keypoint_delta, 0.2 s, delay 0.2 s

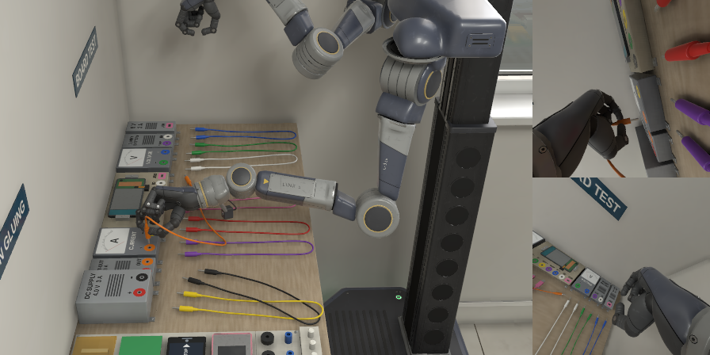R -162 659 1631, 0 100 0, -100 0 -3, 6, tips 17 32 106, 18 62 108, 6 43 74, -10 40 66, -21 39 60. L -253 922 1184, -55 37 -75, 83 14 -54, 0, tips 16 -35 106, 19 -56 108, 6 -45 62, -10 -43 56, -22 -42 51. Base. Camera 999, 0 55 84, 100 -1 0

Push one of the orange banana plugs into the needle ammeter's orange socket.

R500500500505500500496500500t500500500i499500500m500500501r500501500l501500500 L501512499497499502504500498t501493496i501507496m500500500r500501500l501501500 B500500500
